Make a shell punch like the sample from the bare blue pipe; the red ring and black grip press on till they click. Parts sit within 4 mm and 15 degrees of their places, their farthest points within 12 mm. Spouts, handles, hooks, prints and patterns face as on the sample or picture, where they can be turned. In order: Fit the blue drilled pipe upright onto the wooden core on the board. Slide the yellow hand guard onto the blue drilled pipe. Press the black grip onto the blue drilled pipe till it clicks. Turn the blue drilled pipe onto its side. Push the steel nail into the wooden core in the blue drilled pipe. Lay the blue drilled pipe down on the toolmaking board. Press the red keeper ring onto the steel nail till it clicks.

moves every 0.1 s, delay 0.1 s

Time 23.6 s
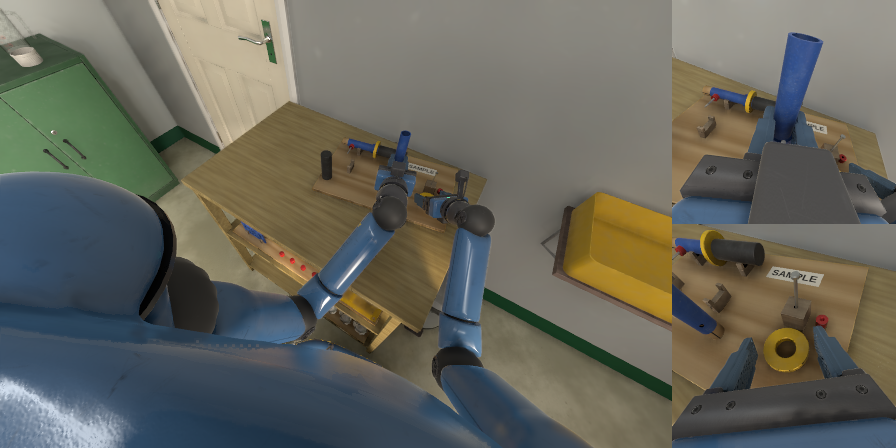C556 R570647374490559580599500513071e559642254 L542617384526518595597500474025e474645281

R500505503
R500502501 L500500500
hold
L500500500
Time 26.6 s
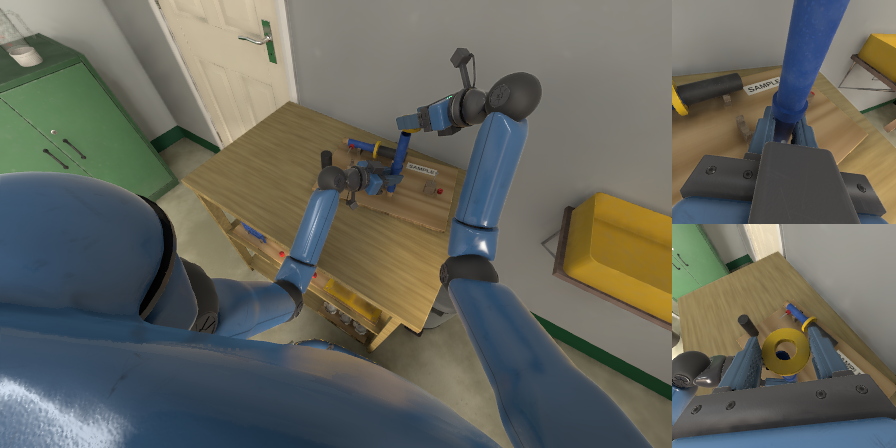C556 R541587384453559566581500558059e562612293 L544632382584534542545500411025e465644290

R498506495
hold
hold
hold
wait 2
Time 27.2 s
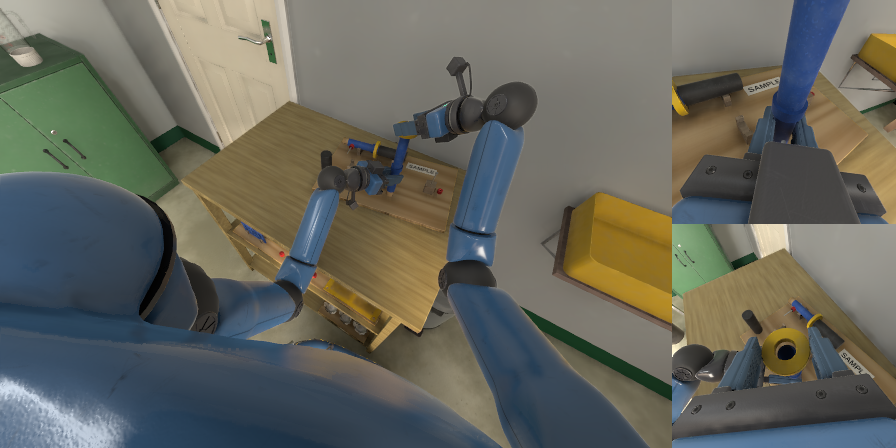C556 R540589383451558564579500561059e561614291 L544632383584534542545500411025e465644291

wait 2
R500503499
R500507499499501499500
R500508499 L500499499
R500509500
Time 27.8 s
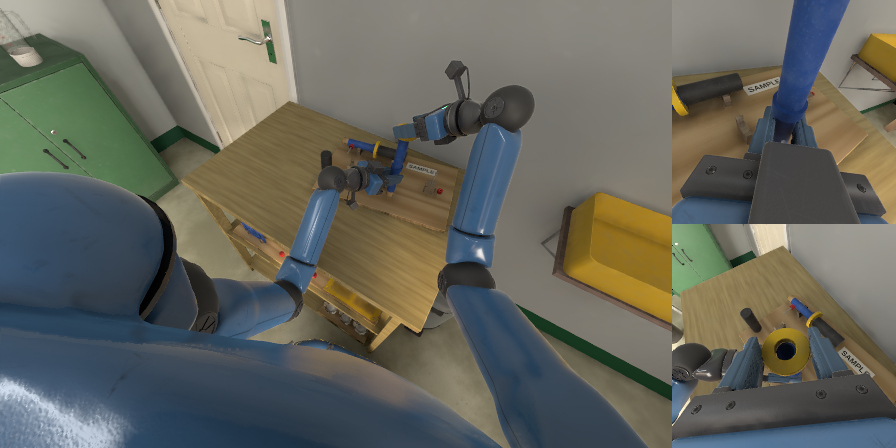C556 R540592383452559564580500560059e561615290 L544632382584534542545500411025e465644290

R500516500
R500524500
R500528499
R499530499
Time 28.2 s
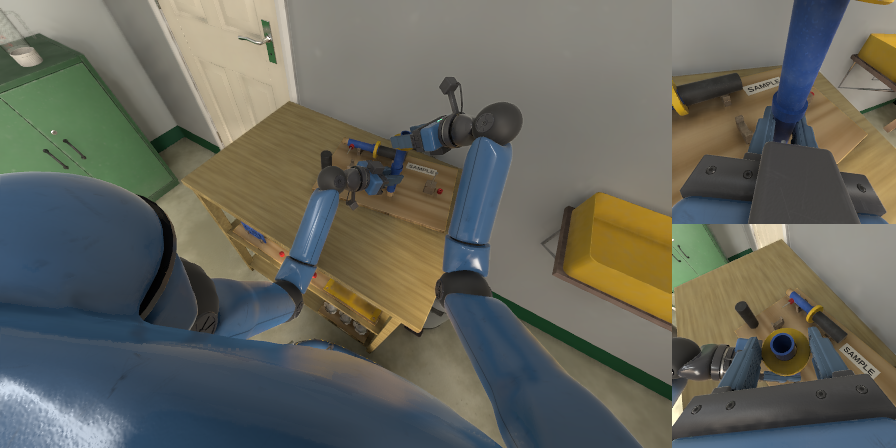C556 R540600383452559564580500560059e561619287 L544632382584534542545500411025e465644290

R499530500
R500529500
R500525499
R500520499500500500513 L500499500
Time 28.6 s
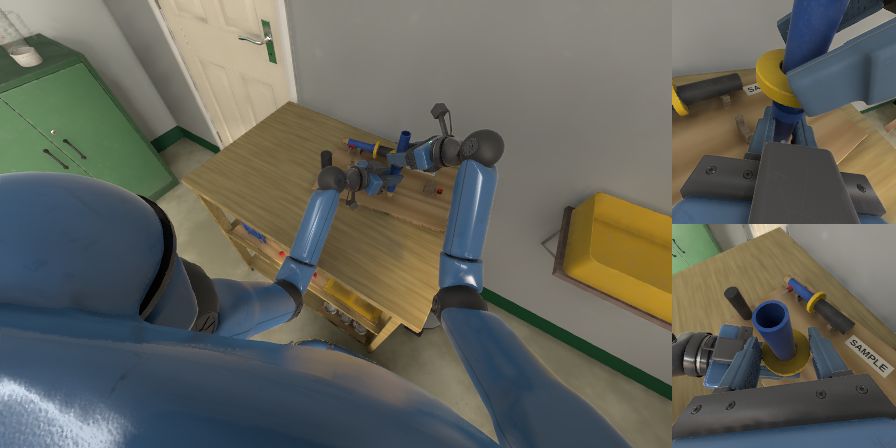C556 R540613383452559564580500560059e560625281 L544632382584534542545500411025e465644290

R500510500
hold
hold
hold
